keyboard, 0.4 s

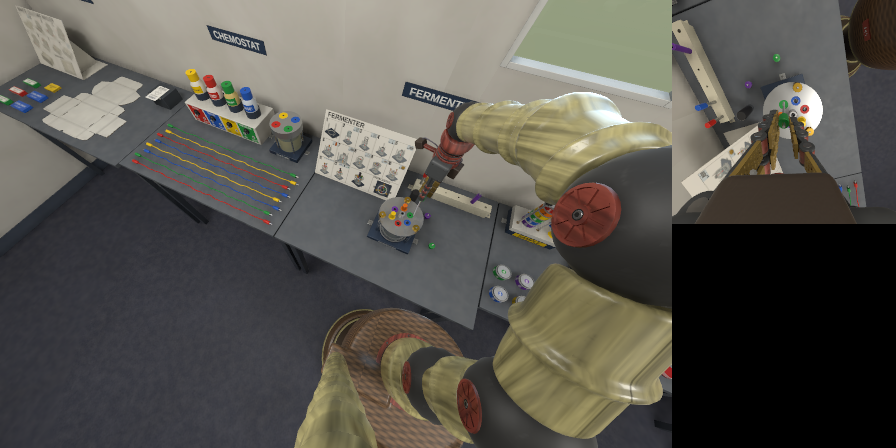R 292 631 419, 1 100 0, -65 0 -76, 16. Base. Camera 1722, 0 90 44, 100 0 0

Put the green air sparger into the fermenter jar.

> a1 f5 x6
